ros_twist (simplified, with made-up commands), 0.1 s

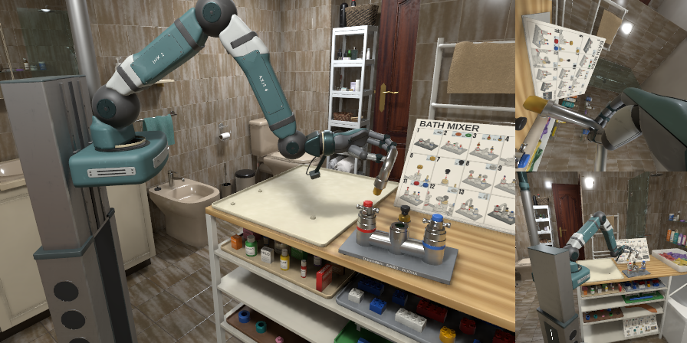R 731 -135 1122, 71 -65 -28, 70 58 42, 14, tips 16 30 125, 18 60 125, 8 59 124. Base. Camera 358 -923 1359, 6 95 -31, 100 -8 -4

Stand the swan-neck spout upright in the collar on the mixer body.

twist: {linear: {x: -0.006, y: -0.134, z: 0.029}, angular: {x: -0.54, y: -0.37, z: -0.27}}
gripper: {position: 0.000}
thumb: {thumb_x: 0.000, thumb_y: 0.000, thumb_z: 0.000}
index: {index_x: 0.000, index_y: 0.000, index_z: 0.000}
middle: {middle_x: 0.000, middle_y: 0.000, middle_z: 0.000}
cmd_vel: {linear: {x: 0.000, y: 0.000}, angular: {z: 0.00}}
